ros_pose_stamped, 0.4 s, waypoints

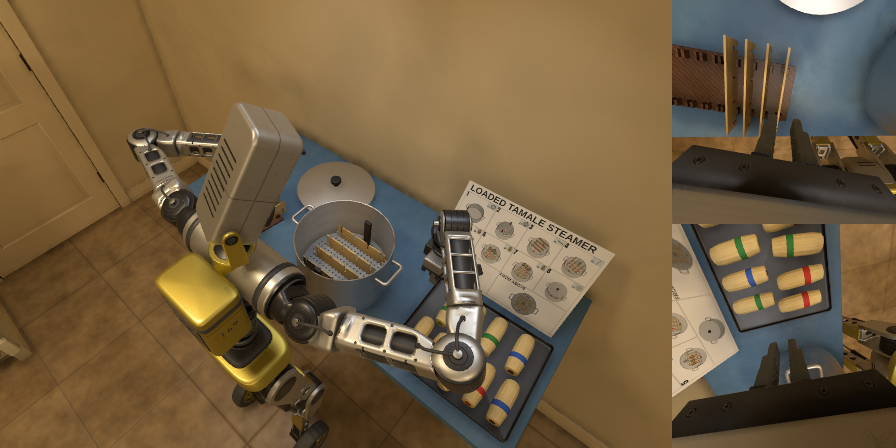R 375 -339 254, 0 0 -100, -100 0 0, 14. L 313 298 157, 0 0 -100, -23 -97 0, 20. Base. Camera -181 -513 1109, 47 43 -77, 66 -75 -2
right_pose: {position: {x: 0.3746, y: -0.3394, z: 0.2545}, orientation: {x: -0.707, y: 0.707, z: 0.001, w: 0.001}}
right_gripper: {position: 0.0138}
left_pose: {position: {x: 0.3131, y: 0.2978, z: 0.1569}, orientation: {x: 0.993, y: -0.116, z: 0.000, w: 0.002}}
left_gripper: {position: 0.0198}
base: {forward: 0.0000, left: 0.0000, turn_left: 0.000}

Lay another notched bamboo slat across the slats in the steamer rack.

right_pose: {position: {x: 0.3748, y: -0.3395, z: 0.2543}, orientation: {x: -0.707, y: 0.707, z: 0.001, w: 0.000}}
left_pose: {position: {x: 0.3139, y: 0.3039, z: 0.0642}, orientation: {x: 0.996, y: -0.086, z: 0.000, w: 0.002}}
